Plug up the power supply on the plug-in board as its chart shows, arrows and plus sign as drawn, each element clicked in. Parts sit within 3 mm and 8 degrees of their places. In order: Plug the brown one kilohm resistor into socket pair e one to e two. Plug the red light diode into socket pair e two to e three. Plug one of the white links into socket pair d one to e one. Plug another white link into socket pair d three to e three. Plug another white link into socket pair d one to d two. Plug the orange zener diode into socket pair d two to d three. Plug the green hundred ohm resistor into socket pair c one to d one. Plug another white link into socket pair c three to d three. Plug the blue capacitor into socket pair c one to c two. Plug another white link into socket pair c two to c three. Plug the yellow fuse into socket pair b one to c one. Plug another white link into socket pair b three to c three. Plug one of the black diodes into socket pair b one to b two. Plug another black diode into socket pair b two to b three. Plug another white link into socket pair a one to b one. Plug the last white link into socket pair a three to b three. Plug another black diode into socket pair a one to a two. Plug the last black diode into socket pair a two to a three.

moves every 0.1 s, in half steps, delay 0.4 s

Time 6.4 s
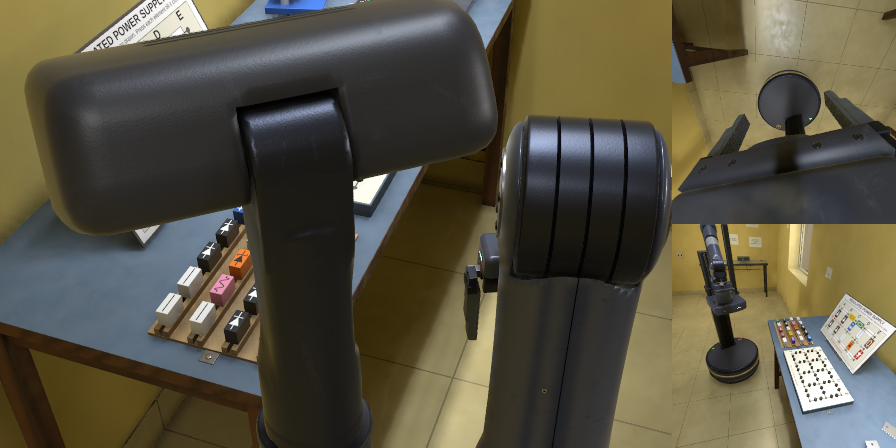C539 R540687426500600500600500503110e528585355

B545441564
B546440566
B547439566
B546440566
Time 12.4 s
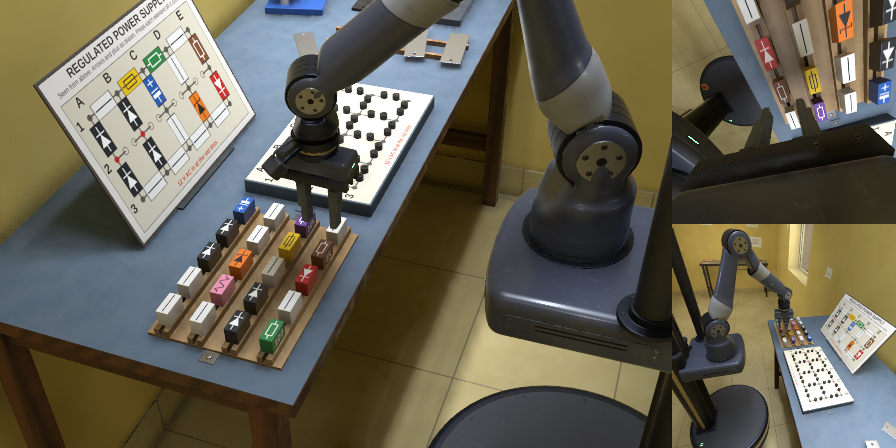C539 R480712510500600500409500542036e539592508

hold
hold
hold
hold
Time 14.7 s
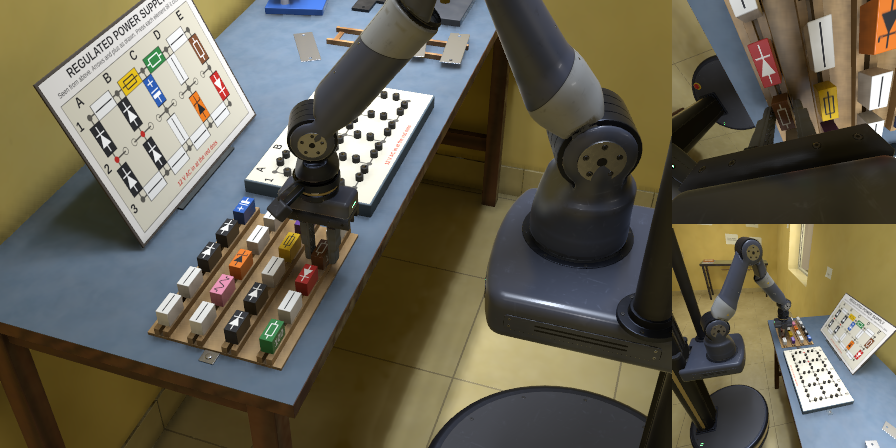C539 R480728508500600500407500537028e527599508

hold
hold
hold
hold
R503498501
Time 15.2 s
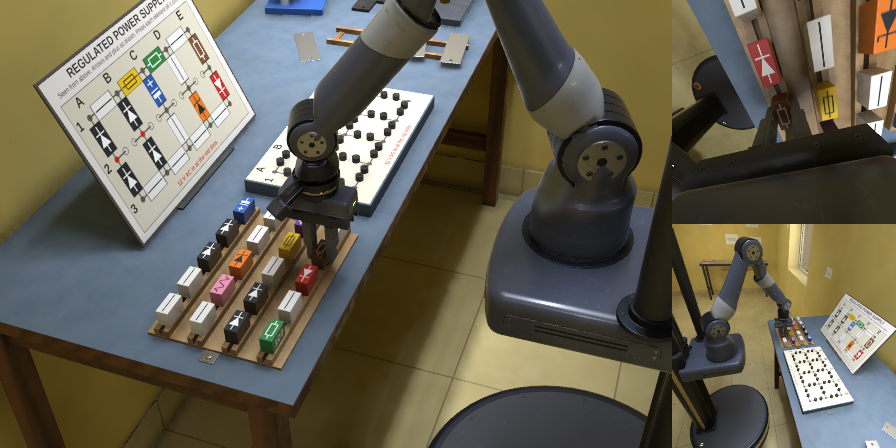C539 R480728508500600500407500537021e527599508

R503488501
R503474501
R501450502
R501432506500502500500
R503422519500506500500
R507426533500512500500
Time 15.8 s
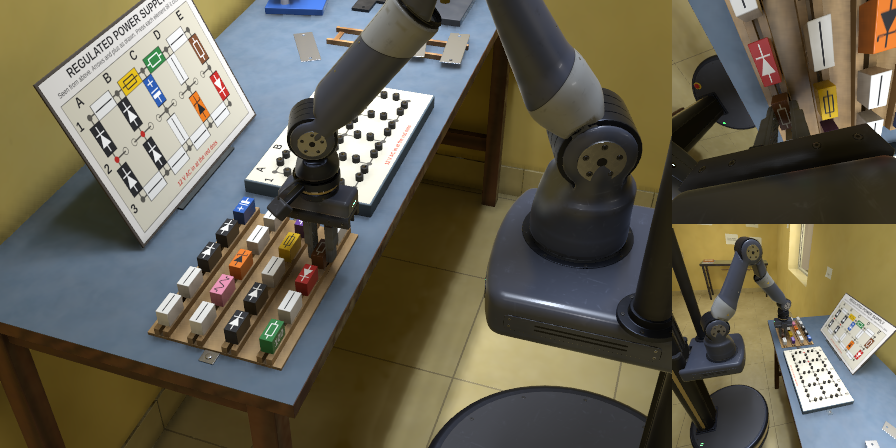C539 R480727508500600500407500537019e528599508

R508446553500520500500
R509472570500526500500
R511490587502530499500
R512496598502534499500
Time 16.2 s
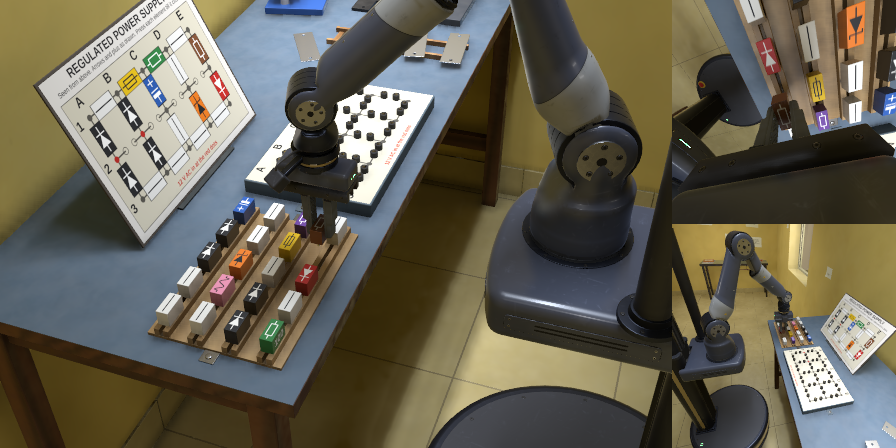C539 R480714510500600500408500539019e538593508

R514500602500536500500
R515500603501538502500
R514500602503538501500
R514500604502538499500
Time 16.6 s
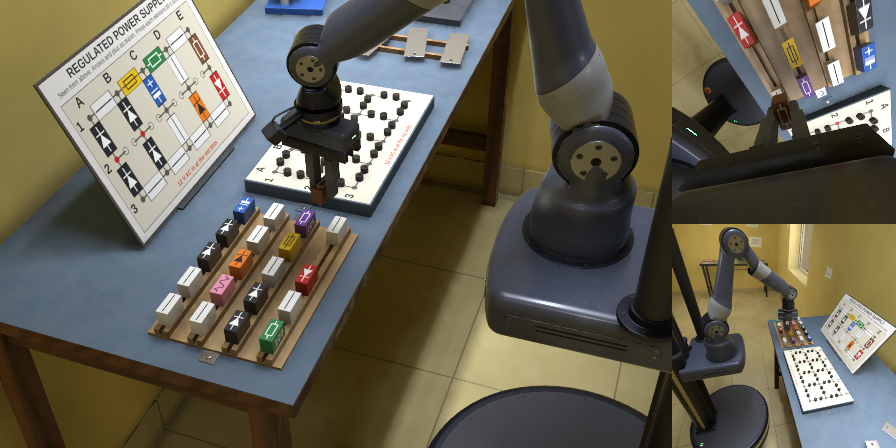C539 R482707524500600500416500555019e543591513

R513500602500536500500
R514498602500536500500
R514498602502538499500
R514500602502538499500
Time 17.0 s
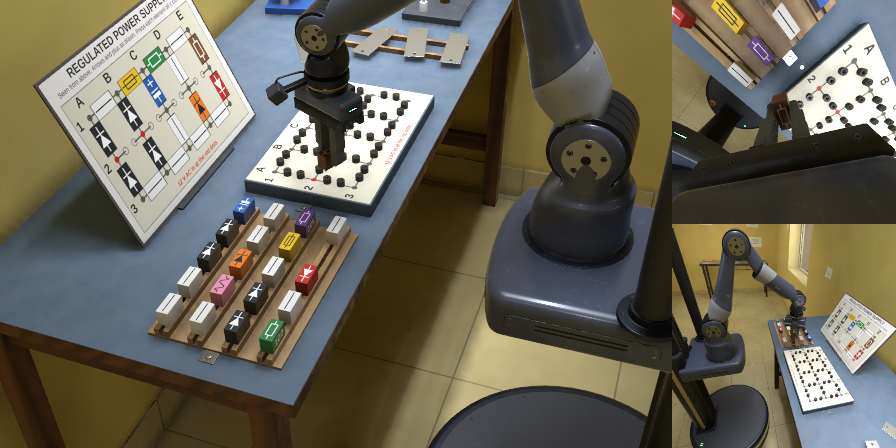C539 R484706547500600500435500576019e543592522

R513500602503536501500
R514498602503536501500
R514498602500538500500
R514500604500538500500
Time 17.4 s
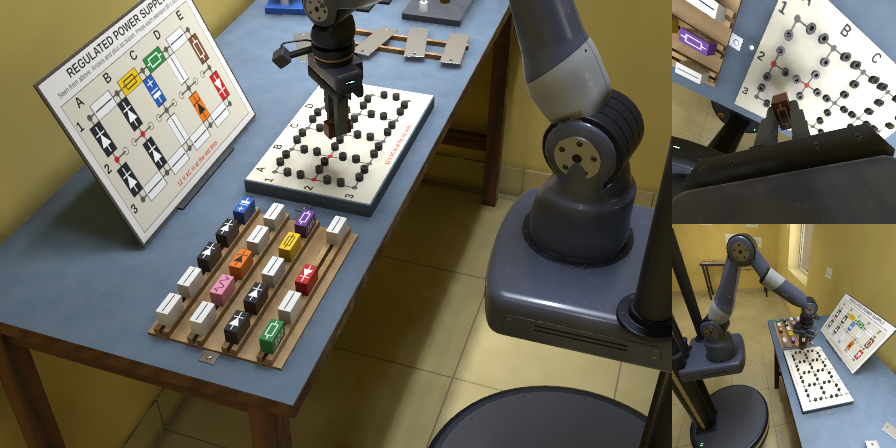C539 R487706569500600499458500591019e542595532

R513500602500538500500
R514498602502538499500
R514498602502536499500
R512500598503536501500
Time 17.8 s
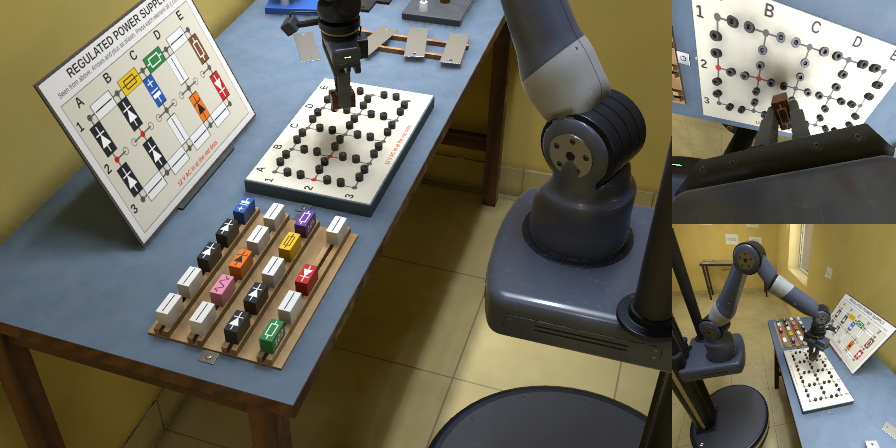C539 R489706588500600500482500598019e540600543

R512508589501532502500
R513516577500528500500
R507534555502520499500
R505546534503514501500
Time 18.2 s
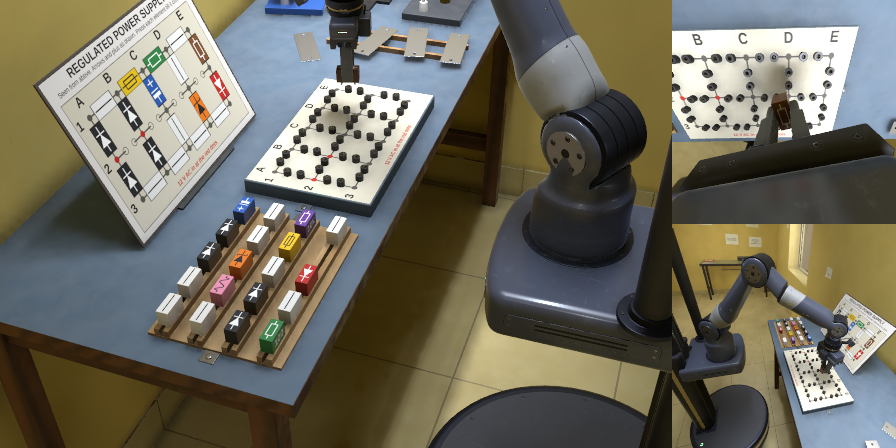C539 R492706614500600500513500599019e539608556

R502544517
R503530505
R502514499500500500500
hold
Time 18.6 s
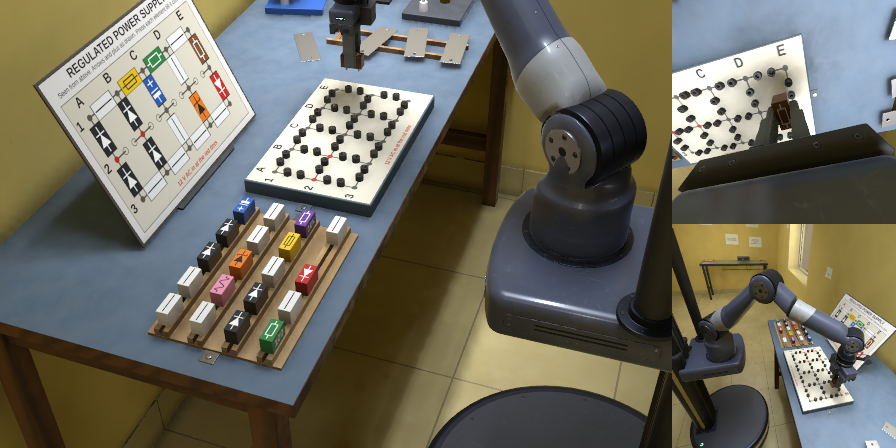C539 R494709629500600499532501595019e538618566

hold
hold
hold
R501498497
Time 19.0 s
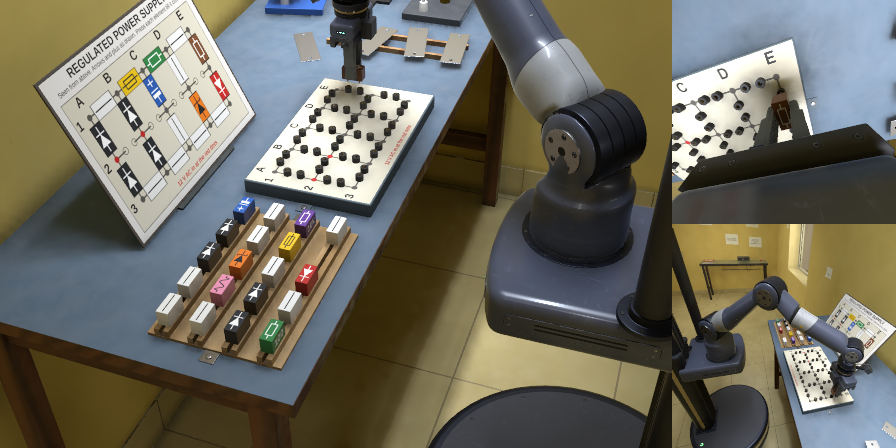C539 R494718633500600500537500593019e537622569

R500498496
hold
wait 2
R502506499
R503514501
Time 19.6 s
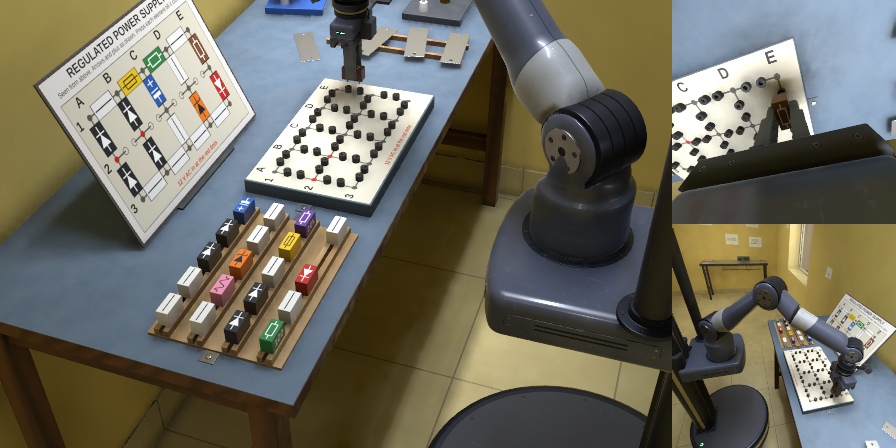C539 R494718633500600500537500593019e537622569

R504520500
R502522499
R501528497
R501532497
R502526499
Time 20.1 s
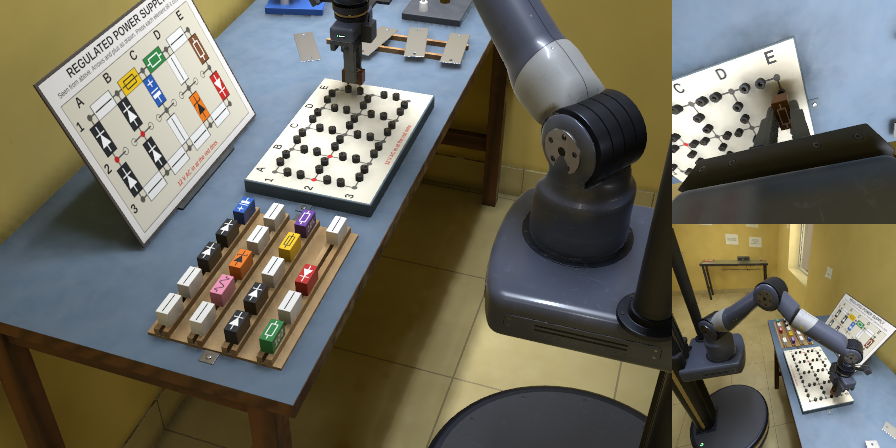C539 R494720633500600500537500593019e537623569

R502522499
R502508499
R502494499
R502490499
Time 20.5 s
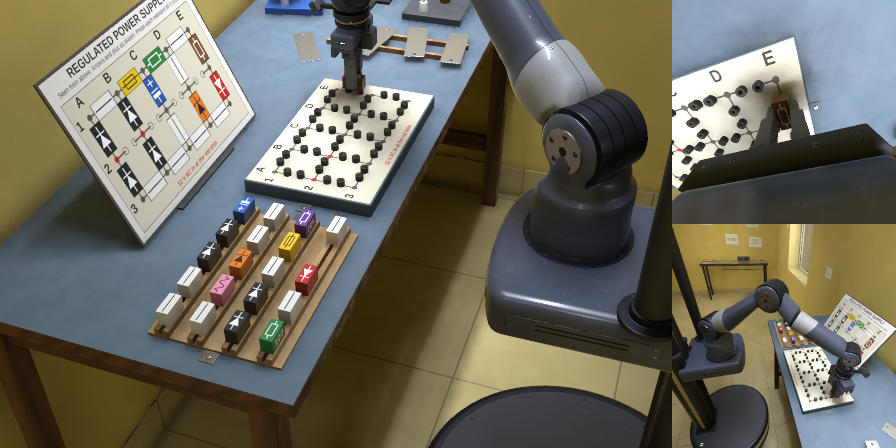C539 R494723633500600500537500593019e536625571

hold
hold
R502490499500500500510
hold
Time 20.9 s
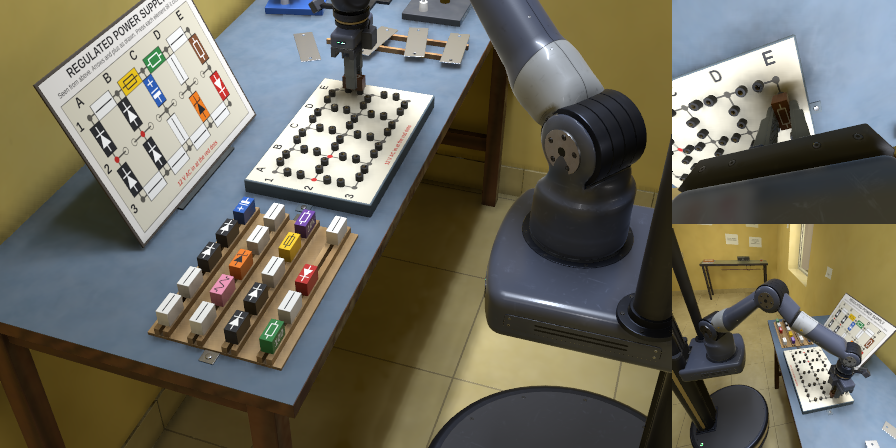C539 R494723633500600500537500593019e536624570

hold
hold
R501494497500500500507
R501482497
R501462493500502500500
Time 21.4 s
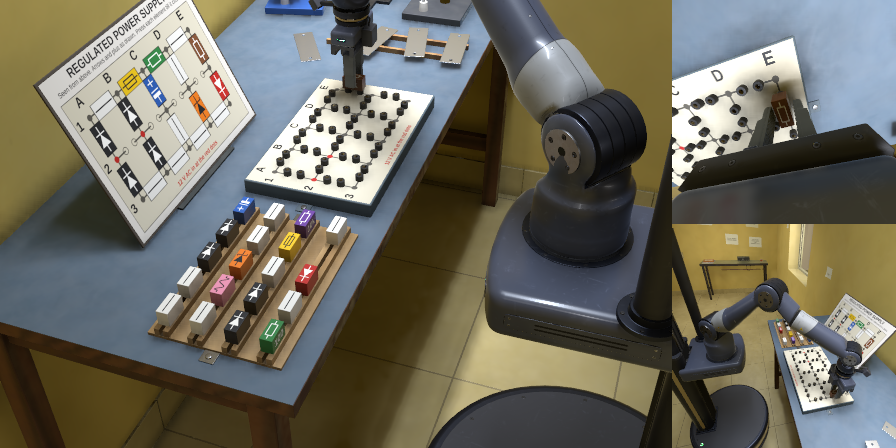C539 R494721633500600500537500593029e536624570

R499444485500504500500
R497444465500510500500
R493462442500518500500
R488480420500526500500
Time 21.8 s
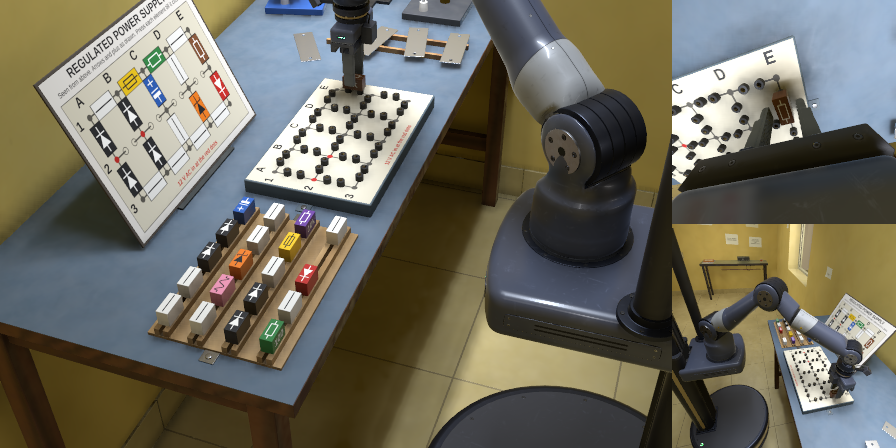C539 R494719633500600500537500593036e537623570

R487492400500532500500
R486496391500534500500
R483498386500536500500
R483498386500538500500
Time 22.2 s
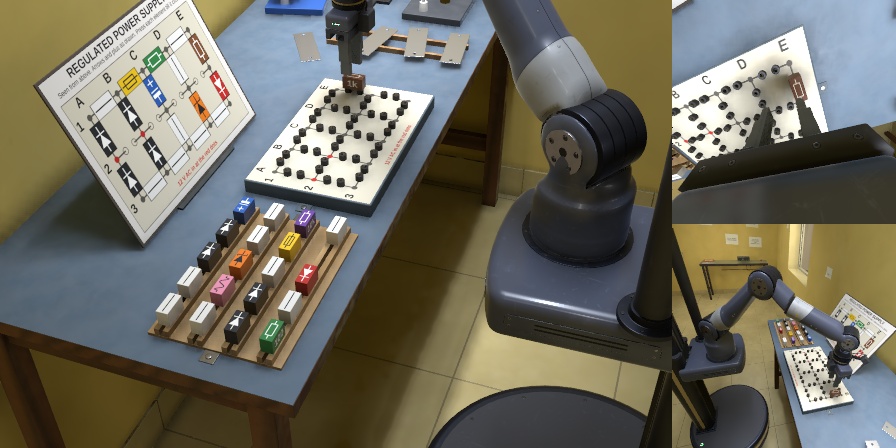C539 R493710623500600500546500589036e538615563

R485498385498538501500
R484498388498536501500
R483500386500536500500
R483500386500538500500
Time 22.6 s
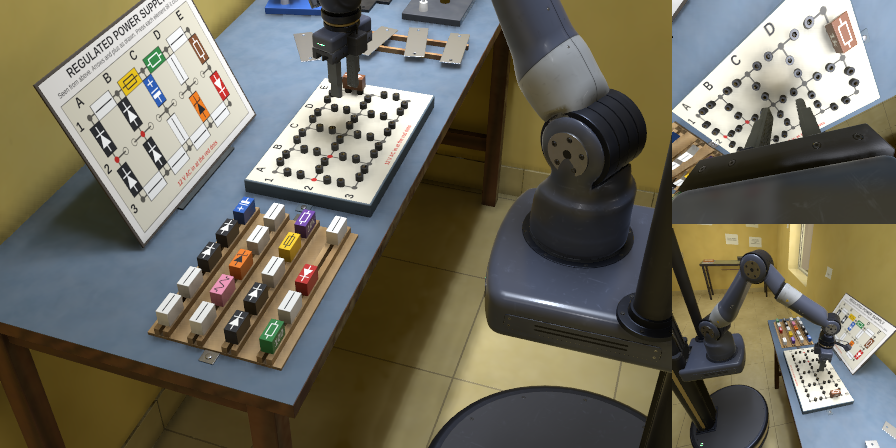C539 R490709600500600501568499574036e539605550

R483498386498538501500
R483498386498538501500
R484500388500536500500
R484500388500538500500
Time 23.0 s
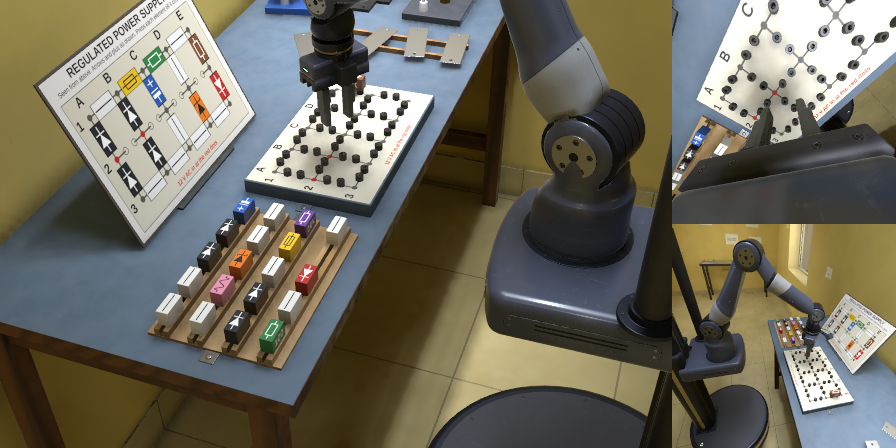C539 R486709579500600501583500556036e539598537

R484498388498538501500
R483498386498538501500
R483500386498538501500
R483500386498538501500
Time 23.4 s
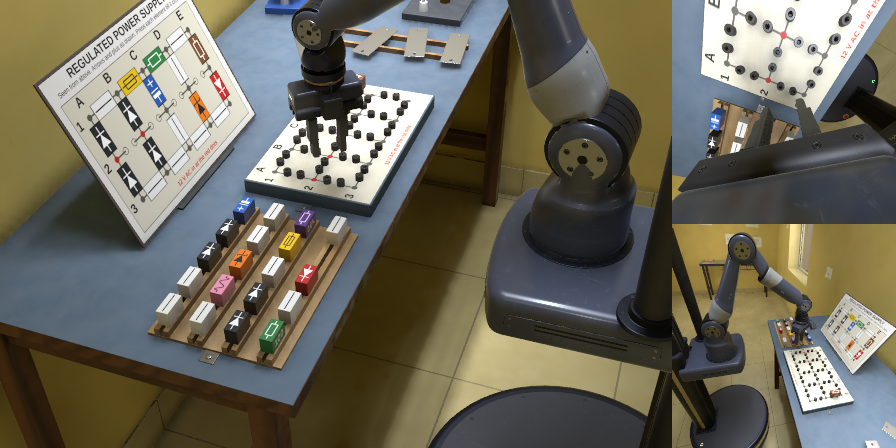C539 R482709551500600501596500527036e540594526

R483500389500536500500
R484502391500536500500
R484508392498536501500
R485520406498532501500
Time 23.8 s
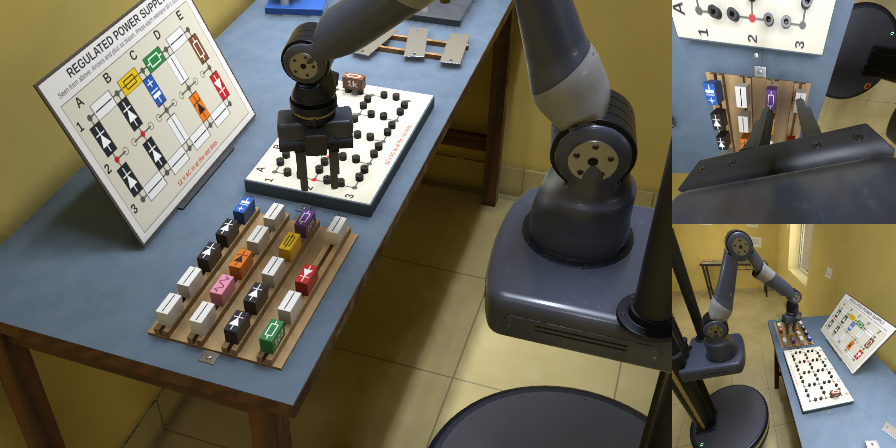C539 R479709529500600500600500503036e540593516

R488536427498526501500
R493542454498516501500
R497536479498508501500
R500522496
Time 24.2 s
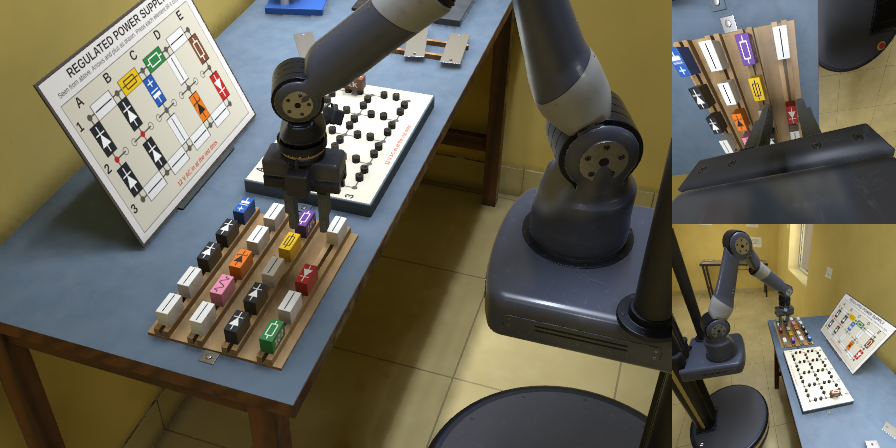C539 R476710502500600500596500473036e538593506

R501508502
R501500502
hold
hold
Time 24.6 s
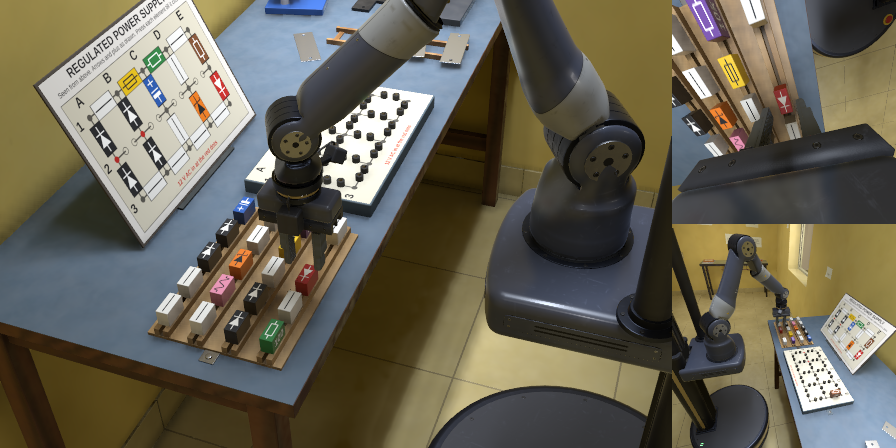C539 R474719494500600500593500463036e531597501

hold
hold
R502500504
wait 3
R503516501
R503534501500500500492
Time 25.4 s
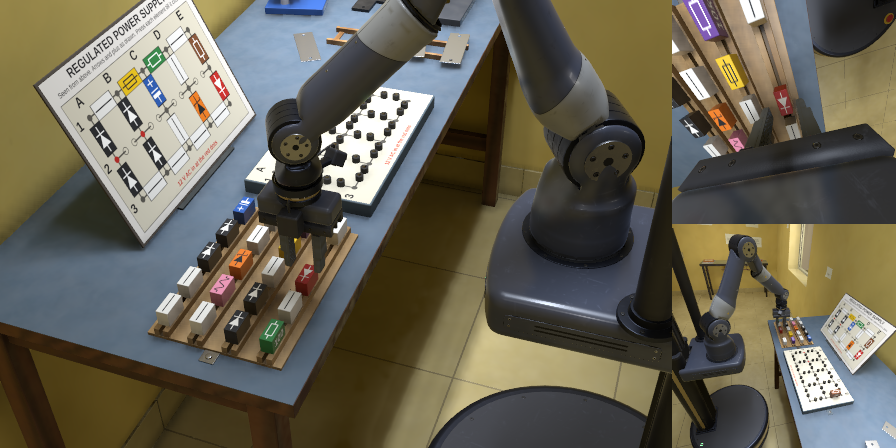C539 R474719494500600500593500463036e530597501

R503540501
R503538501
R504524503
hold
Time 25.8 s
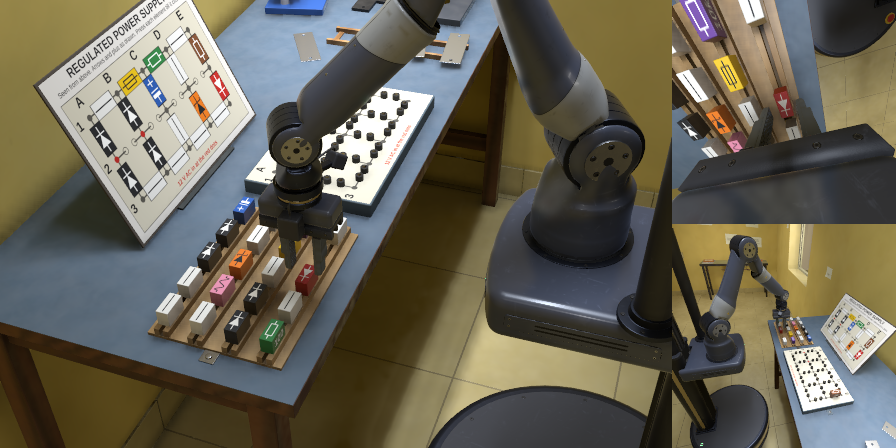C539 R474722494500600500593500463036e529598501

hold
R500498500501500502482
hold
R503498501500500500500
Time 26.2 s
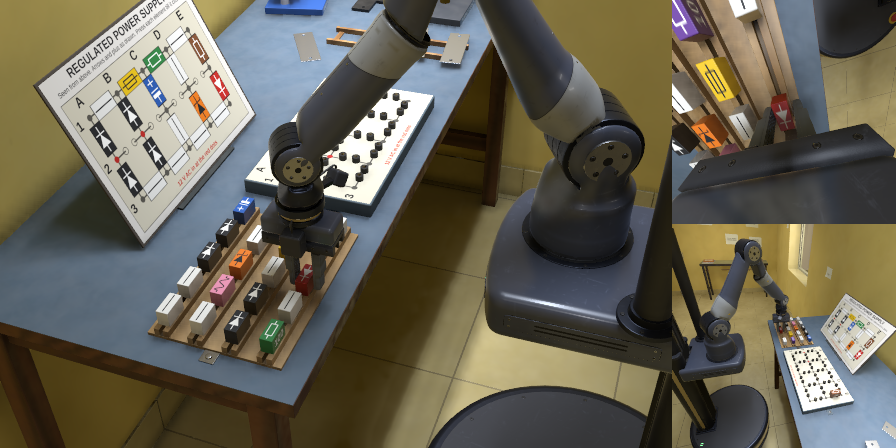C539 R474728494500600500593500463028e524601501

hold
hold
R501488502
R501472502
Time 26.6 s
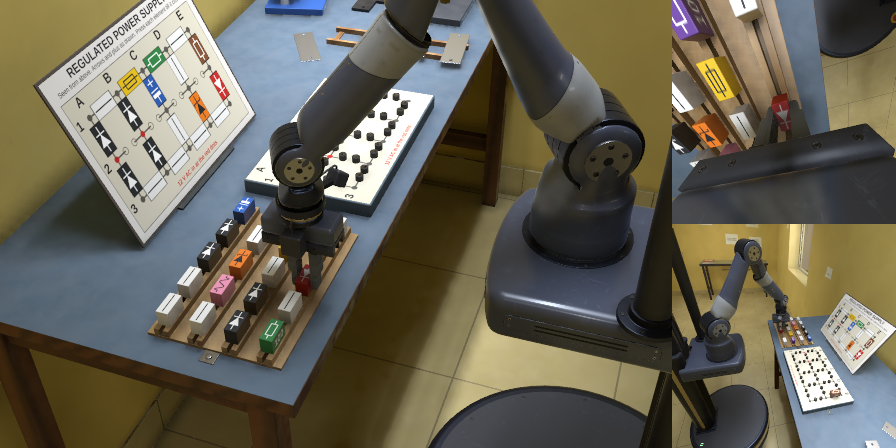C539 R474728494500600500593501463019e524601500

R502446504
R504424507500498500500
R509420520500492500500
R514428538500488500500
R519452560500482500500
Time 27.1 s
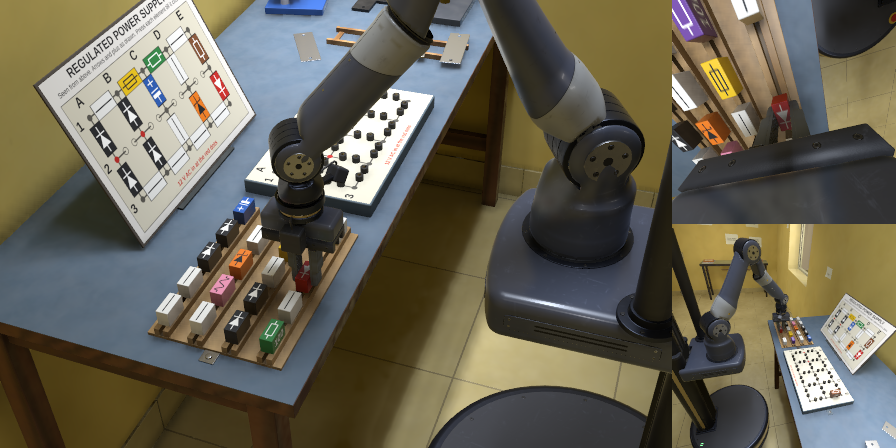C539 R474726494500600500593500463019e526600501

R523478576499474498500
R528494592501468497500
R531498602502466499500
R533500607500464500500
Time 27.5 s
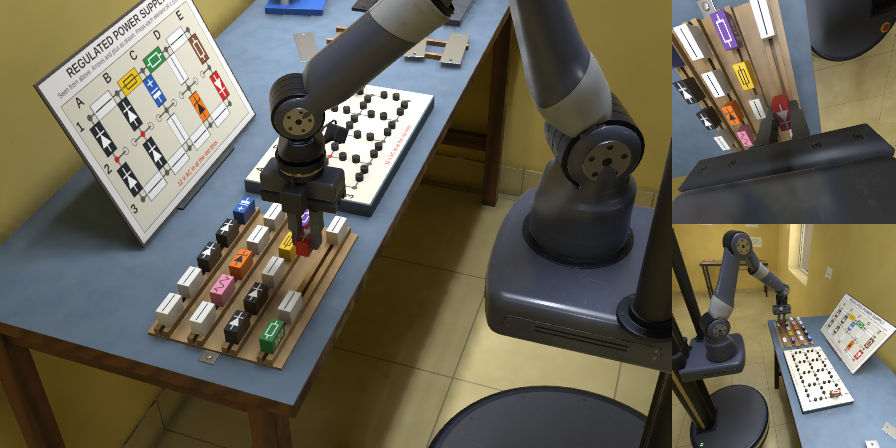C539 R475711497499600500594501467019e538593504

R533498610500462500500
R534498609500462500500
R533500607502462499500
R533500610502462499500
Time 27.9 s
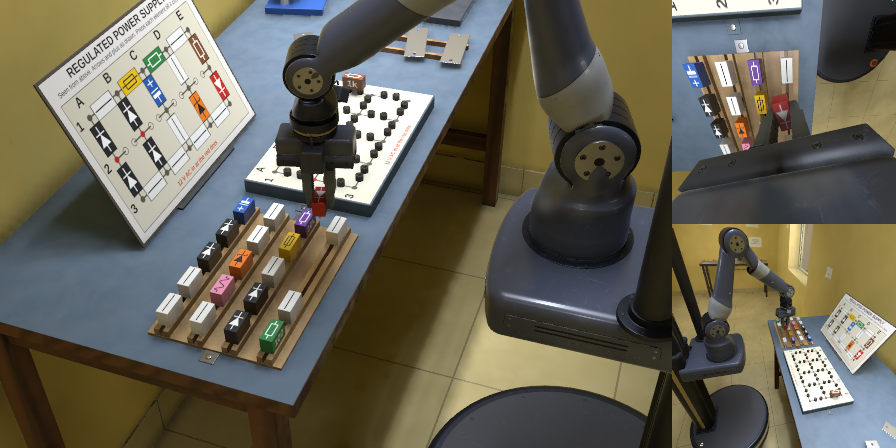C539 R481707517500600500599500490019e543591511

R533500610502462499500
R533500610501462502500
R532500608501464502500
R532500608502464499500
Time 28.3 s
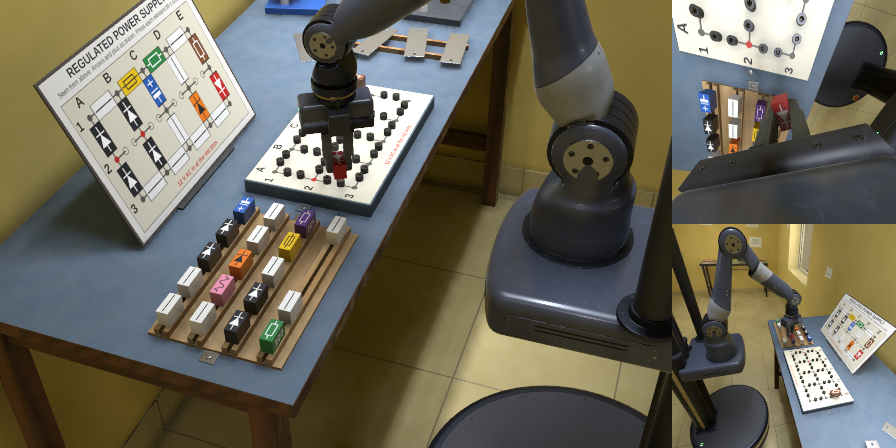C539 R488707541500600499598500518019e546590519

R531498606502462499500
R532498608502462499500
R533498610500462500500
R533500607500462500500
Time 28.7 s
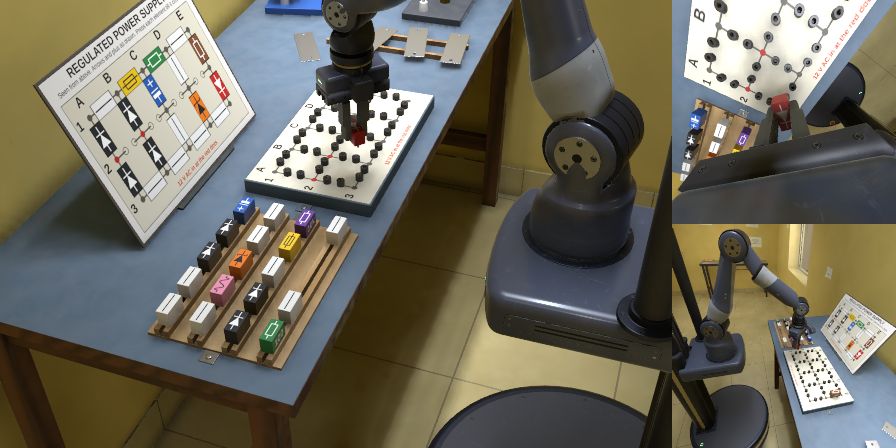C539 R495707564499600499590501544019e547592529

R533500607502462499500
R532500608502464499500
R531500606500464500500
R529506596500466500500
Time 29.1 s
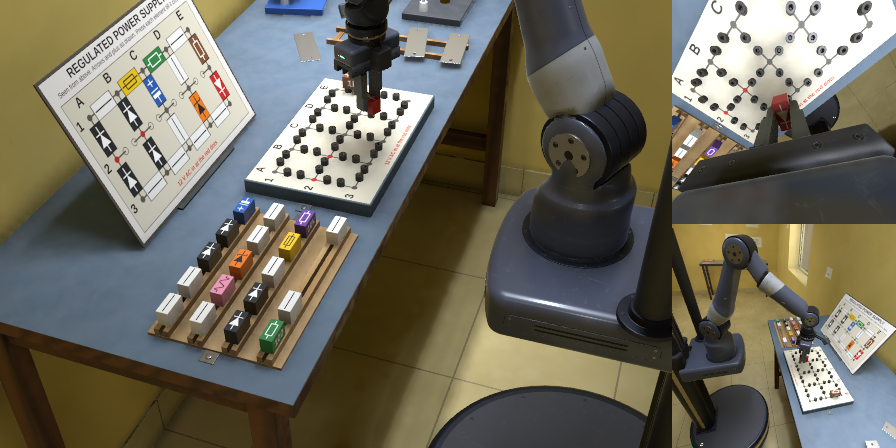C539 R500707585500600500576500565019e547596540

R527514583502470499500
R519532560502478499500
R512548539500486500500
R505546518
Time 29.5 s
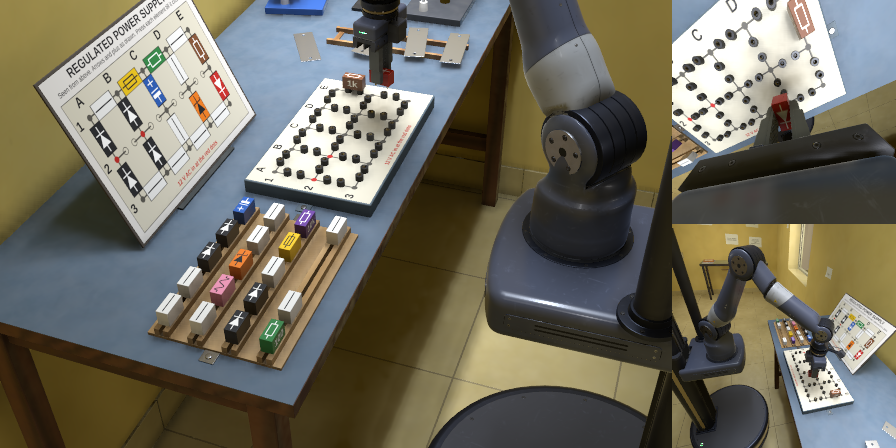C539 R508707611500600499553501585019e548602552

R501532506503498501500
R500514500
hold
hold
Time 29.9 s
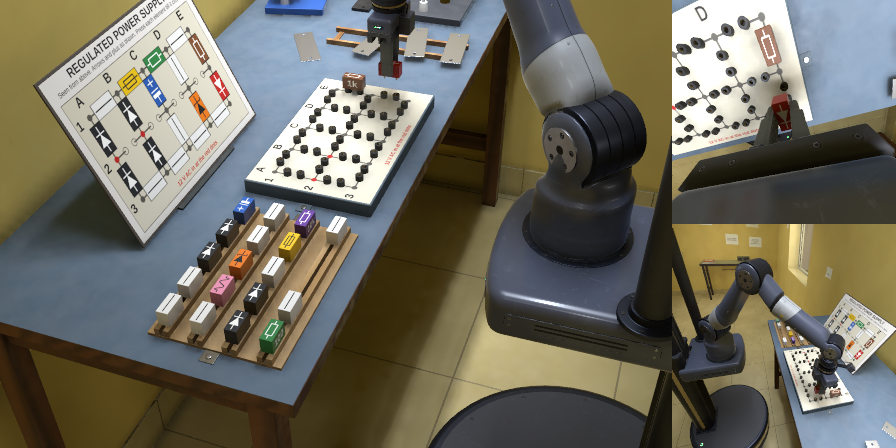C539 R512714625500600499538501593019e547610563

hold
hold
R501498497
hold
R501498497
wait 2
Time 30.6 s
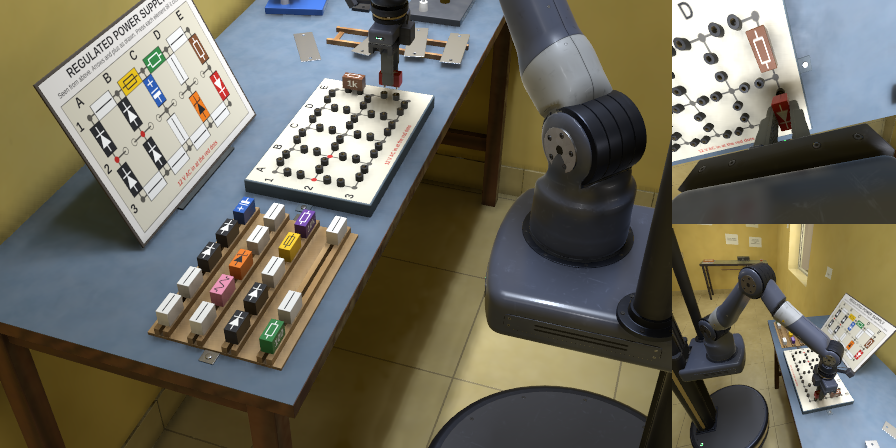C539 R512718626500600500537500593019e546612565

R501508497
R499516498
R499520498
R500522500
R502528499
R502530499
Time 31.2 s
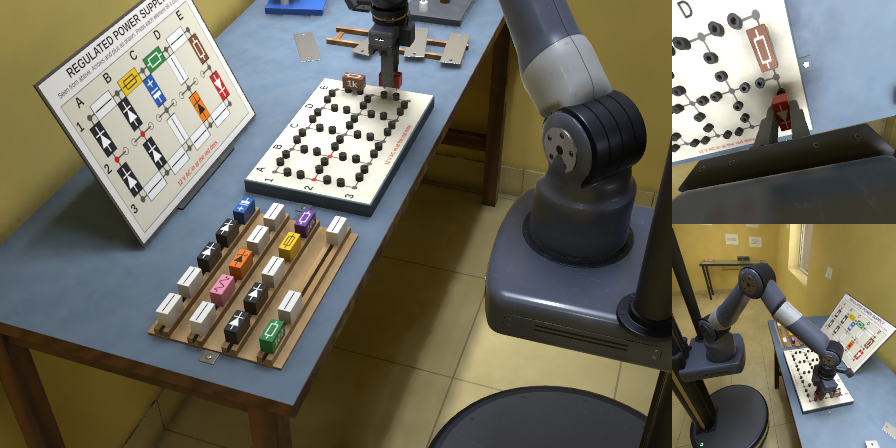C539 R512719626500600500537500593019e546612565

R502526499
R502524499
R502510499499500498500
R502494499
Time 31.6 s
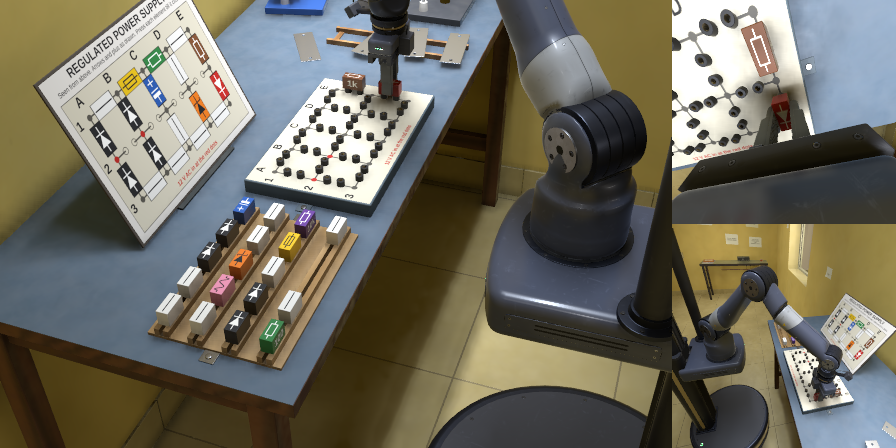C539 R512723626499600500537500593019e545614566

R502492499
hold
R502490499
hold
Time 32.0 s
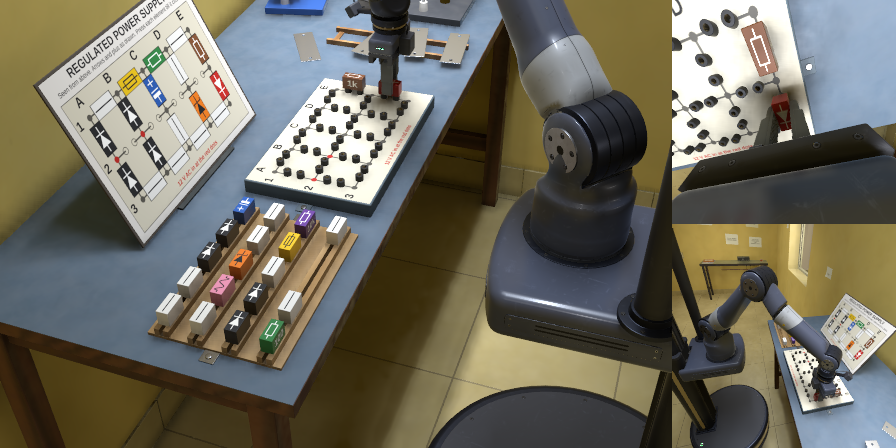C539 R512723626499600500537500593019e545614566

R502490499499500498510
hold
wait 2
R501500497500500500507
R501488497500500500500
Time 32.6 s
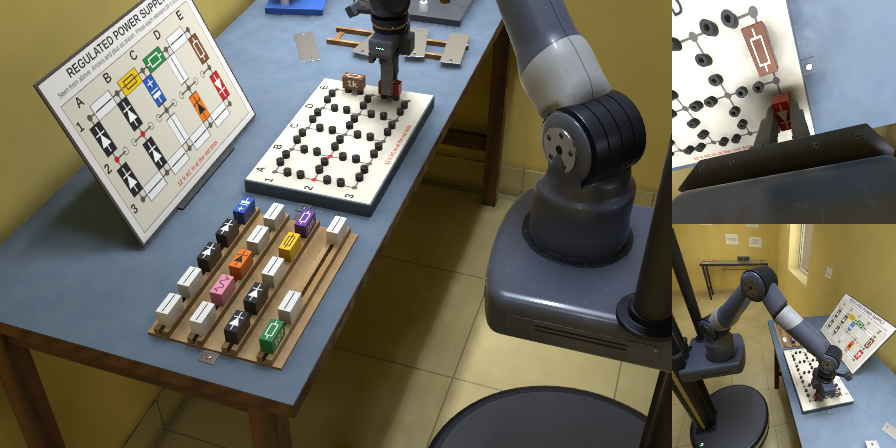C539 R512722626499600500537500593023e545614566

R501474497
R497454490500496500500
R491444480500490500500
R481452460500482500500
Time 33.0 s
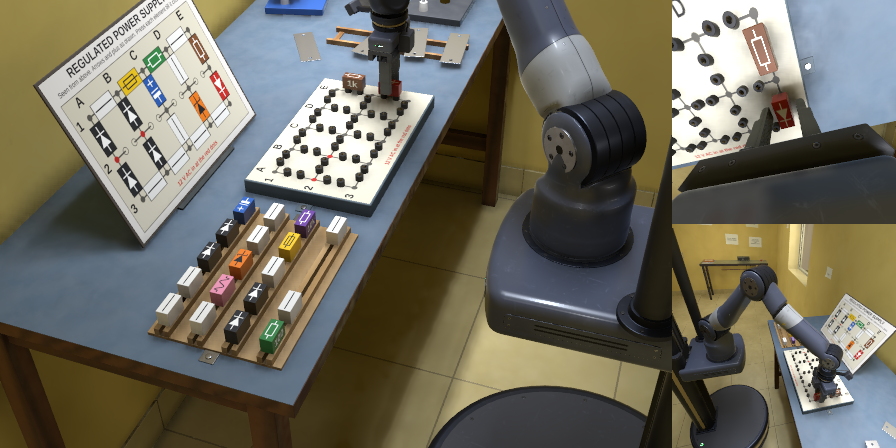C539 R512722626500600500537500593036e545613566

R469472444500474500500
R462486430500466500500
R457494421500462500500
R455498418500460500500
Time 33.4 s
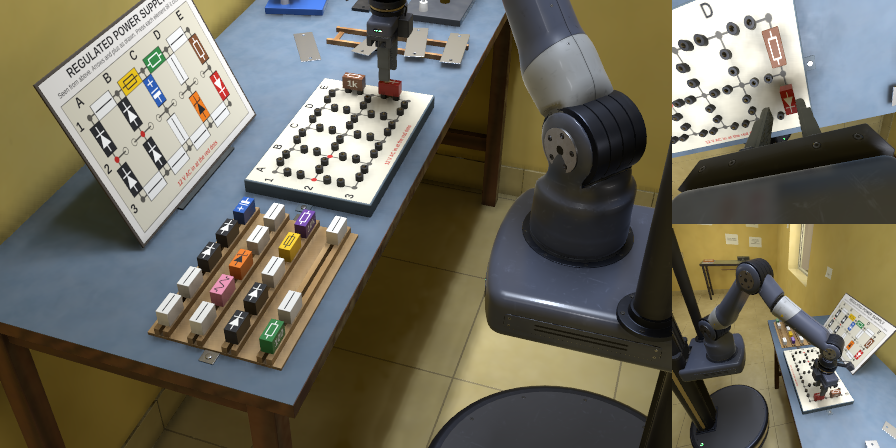C539 R511713624499600500534500594036e547609562

R455500418500460500500
R456500419500462500500
R456498419498460501500
R456498419498460501500
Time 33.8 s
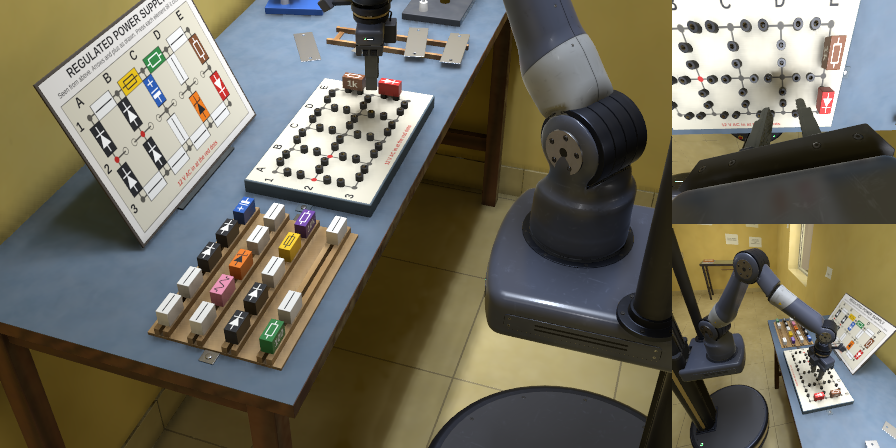C539 R502709608500600501507499600036e545603553

R456498419500462500500
R456500419500462500500
R457500421498460501500
R456500419498460501500
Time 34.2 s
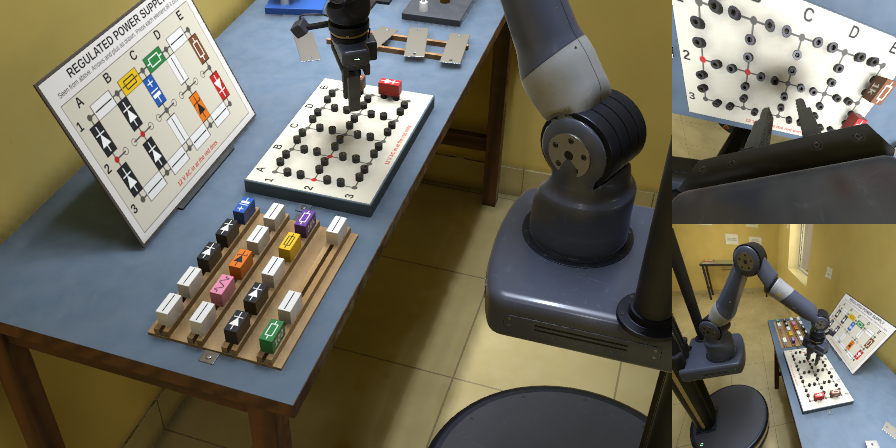C539 R493709592500600500481500598036e541600544

R456498419500462500500
R456498419500462500500
R456498419498462501500
R457500421498462501500
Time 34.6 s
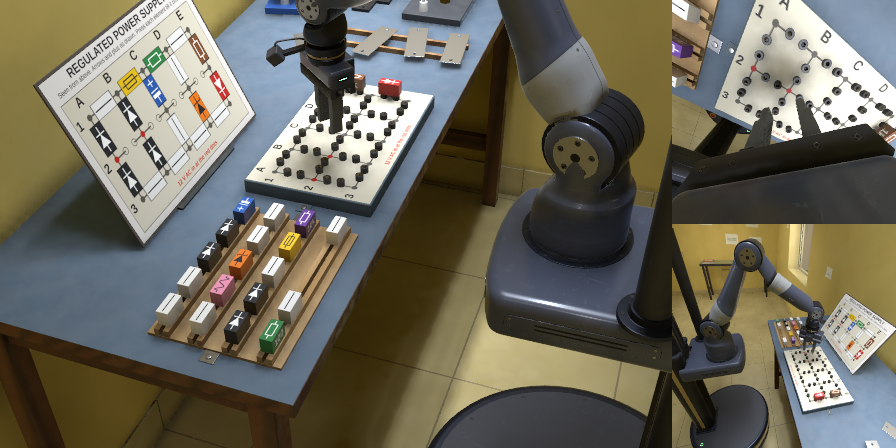C539 R482709572500600500449500586036e538598536

R457502421500460500500
R456506419500460500500
R459514425500464500500
R465528437498470501500
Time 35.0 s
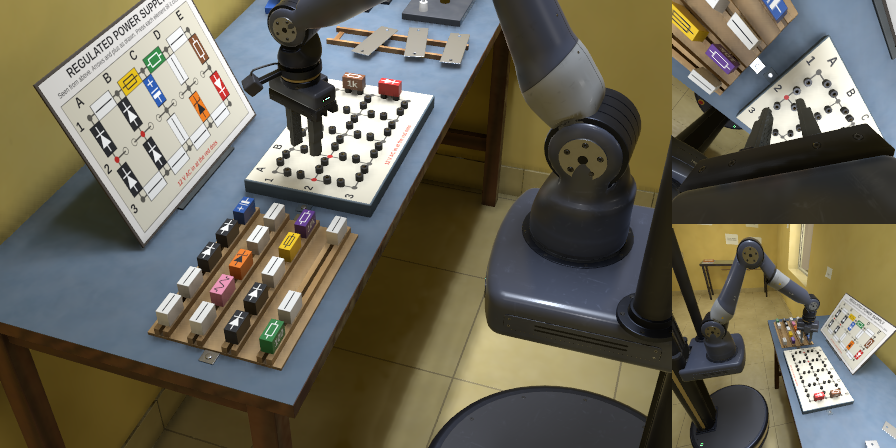C539 R472709555500600500427500568036e534598528

R475540454498476501500
R487538475498486501500
R497528490
R501516497
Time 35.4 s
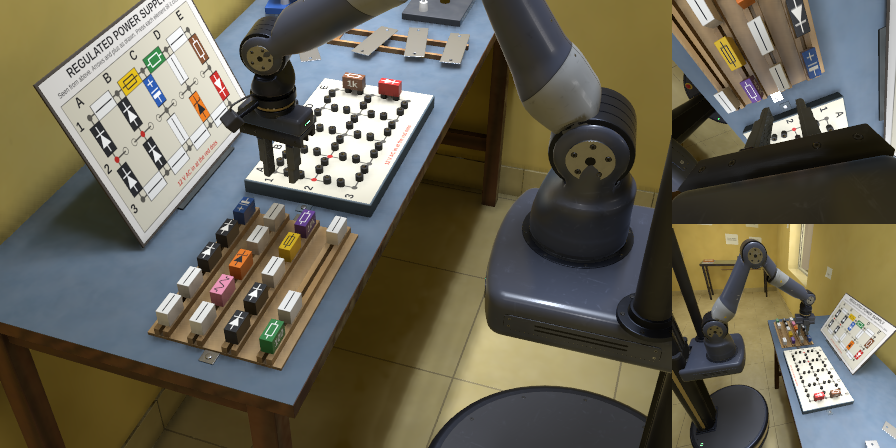C539 R463712537500600501411500545036e528600521

R502504499500500500500
hold
hold
hold
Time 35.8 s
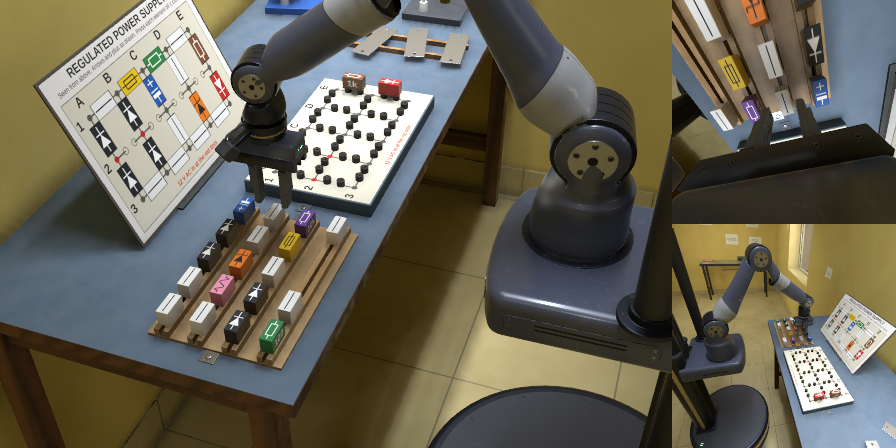C539 R460719533500600500407500537036e522604519

hold
R502498504
hold
R504500503
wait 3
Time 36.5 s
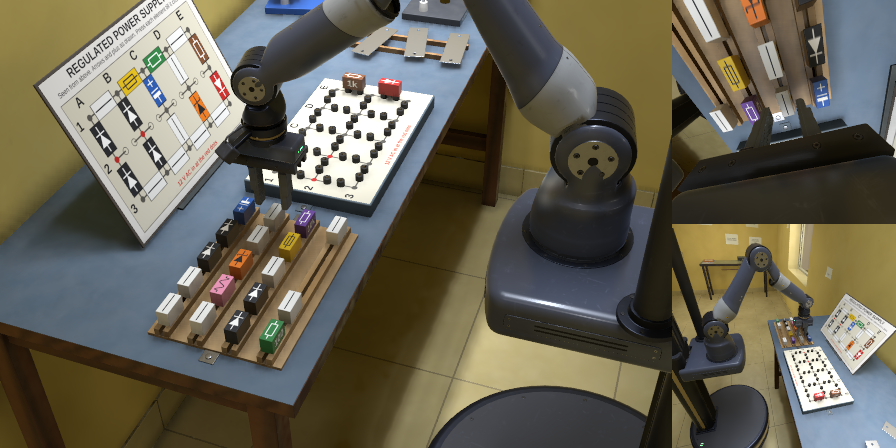C539 R460719533500600500407500537036e522604519

R500514500
R500532500500500500492
R500540500
R501534502
